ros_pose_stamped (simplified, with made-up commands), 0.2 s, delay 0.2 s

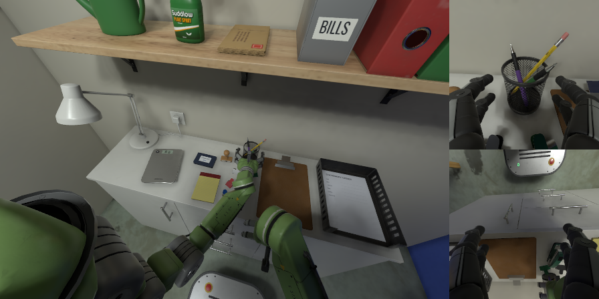R 305 -72 110, 23 -5 -97, 4 100 -4, 126, tips 18 -74 147, 18 74 147, -18 74 147, -18 -74 147. L 679 40 69, 94 3 -34, 3 -100 0, 104, tips 18 60 147, 18 -60 147, -18 -60 147, -18 60 147. Camera 108 20 729, 65 17 -74, 26 -97 0
right_pose: {position: {x: 0.3054, y: -0.0721, z: 0.1095}, orientation: {x: 0.019, y: 0.993, z: -0.021, w: 0.119}}
right_gripper: {position: 0.1261}
right_thumb: {thumb_x: 0.0184, thumb_y: -0.0738, thumb_z: 0.1467}
right_index: {index_x: 0.0184, index_y: 0.0736, index_z: 0.1467}
right_middle: {middle_x: -0.0184, middle_y: 0.0736, middle_z: 0.1467}
right_ring: {ring_x: -0.0184, ring_y: -0.0737, ring_z: 0.1467}
left_pose: {position: {x: 0.6789, y: 0.0405, z: 0.0686}, orientation: {x: -0.819, y: -0.012, z: -0.574, w: 0.008}}
left_gripper: {position: 0.1043}
left_thumb: {thumb_x: 0.0184, thumb_y: 0.0604, thumb_z: 0.1468}
left_index: {index_x: 0.0184, index_y: -0.0600, index_z: 0.1466}
left_middle: {middle_x: -0.0184, middle_y: -0.0601, middle_z: 0.1467}
left_ring: {ring_x: -0.0184, ring_y: 0.0597, ring_z: 0.1467}

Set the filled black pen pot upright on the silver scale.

right_pose: {position: {x: 0.3052, y: -0.0721, z: 0.1096}, orientation: {x: 0.019, y: 0.993, z: -0.022, w: 0.118}}
left_pose: {position: {x: 0.7033, y: 0.0421, z: 0.0651}, orientation: {x: -0.819, y: -0.010, z: -0.574, w: 0.006}}
left_gripper: {position: 0.1046}
left_thumb: {thumb_x: 0.0184, thumb_y: 0.0595, thumb_z: 0.1464}
left_index: {index_x: 0.0184, index_y: -0.0605, index_z: 0.1469}
left_middle: {middle_x: -0.0184, middle_y: -0.0605, middle_z: 0.1469}
left_ring: {ring_x: -0.0184, ring_y: 0.0604, ring_z: 0.1470}
